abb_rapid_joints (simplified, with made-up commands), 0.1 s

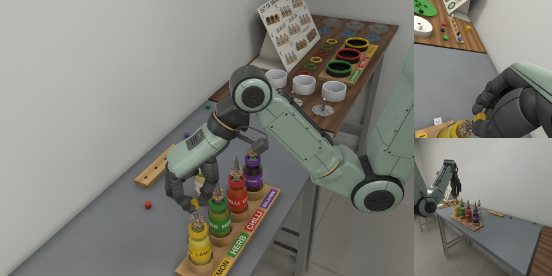R joints -37 5 133 10 -103 -11, 401 306 227, 0 0 -100, 60 80 0, 6, tips 19 44 148, 31 69 150, 8 69 149, -13 51 67. Torso joints 763. Base. Camera -27 702 810, 56 -58 -59, -75 -66 -6
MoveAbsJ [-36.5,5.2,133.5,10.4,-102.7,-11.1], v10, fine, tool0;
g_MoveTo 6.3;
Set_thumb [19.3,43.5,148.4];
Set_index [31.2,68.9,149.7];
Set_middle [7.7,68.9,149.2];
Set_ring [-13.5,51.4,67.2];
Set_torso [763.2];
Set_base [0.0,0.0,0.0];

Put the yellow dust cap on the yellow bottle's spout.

MoveAbsJ [-36.5,4.6,133.0,10.4,-101.7,-11.3], v30, fine, tool0;
g_MoveTo 0.0;
Set_thumb [20.5,55.1,145.0];
Set_index [29.6,61.7,147.2];
Set_middle [7.6,64.5,147.1];
Set_ring [-13.4,51.0,67.5];
Set_base [-0.1,0.0,0.0];
